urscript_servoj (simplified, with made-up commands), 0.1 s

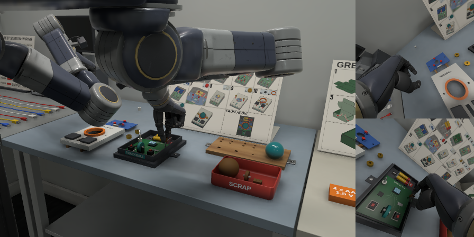R joints 26 86 -106 117 41 -81 99, 424 -52 55, 0 0 -100, 100 1 0, 1, tips 15 35 124, 16 57 126, 6 44 69, -10 40 61, -21 40 55. L joints -29 57 60 118 -31 -110 -53, 457 287 153, 0 0 -100, -100 -1 0, 11, tips 15 -29 124, 15 -65 126, 7 -43 74, -10 -40 66, -22 -39 60. Torso joints 519. Base. Camera -270 -466 382, 83 45 -32, 48 -88 0
right: servoj([0.4612, 1.4969, -1.8520, 2.0439, 0.7156, -1.4216, 1.7331])
right: rq_move(253)
right: set_thumb([0.015, 0.035, 0.124])
right: set_index([0.016, 0.057, 0.126])
right: set_middle([0.006, 0.044, 0.069])
right: set_ring([-0.010, 0.040, 0.061])
right: set_little([-0.021, 0.040, 0.055])
left: servoj([-0.5074, 1.0015, 1.0529, 2.0554, -0.5437, -1.9231, -0.9179])
left: rq_move(227)
left: set_thumb([0.015, -0.029, 0.124])
left: set_index([0.015, -0.065, 0.126])
left: set_middle([0.007, -0.043, 0.074])
left: set_ring([-0.010, -0.040, 0.066])
left: set_little([-0.022, -0.039, 0.060])
set_torso([0.519])
set_base([0.000, 0.000, 0.0000])

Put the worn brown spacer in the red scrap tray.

right: servoj([0.4682, 1.5604, -1.7868, 2.0681, 0.8032, -1.4433, 1.7111])
right: rq_move(255)
right: set_thumb([0.016, 0.045, 0.121])
right: set_index([0.018, 0.045, 0.122])
right: set_middle([0.006, 0.044, 0.067])
right: set_ring([-0.010, 0.040, 0.059])
right: set_little([-0.021, 0.040, 0.053])
left: servoj([-0.5041, 1.0068, 1.0472, 2.0552, -0.5487, -1.9282, -0.9186])
left: rq_move(225)
left: set_thumb([0.016, -0.029, 0.124])
left: set_middle([0.007, -0.044, 0.074])
left: set_little([-0.021, -0.039, 0.060])
set_torso([0.517])
